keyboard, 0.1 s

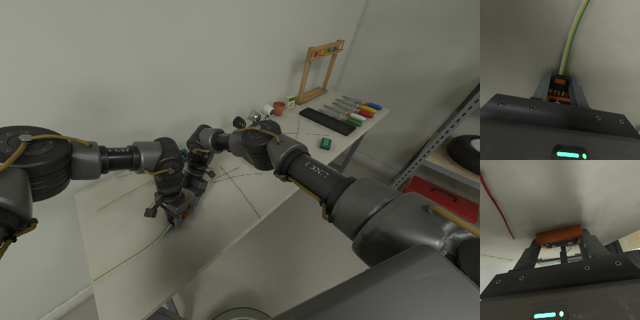R -216 591 379, -38 76 -53, 82 1 -57, 79. L -237 597 314, -12 98 -18, -83 0 56, 34. Base. Head -20 43. Camera 1412, 0 69 73, 100 0 0

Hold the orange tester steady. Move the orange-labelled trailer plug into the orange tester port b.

R> s1 x10 L> d1 w1 x10
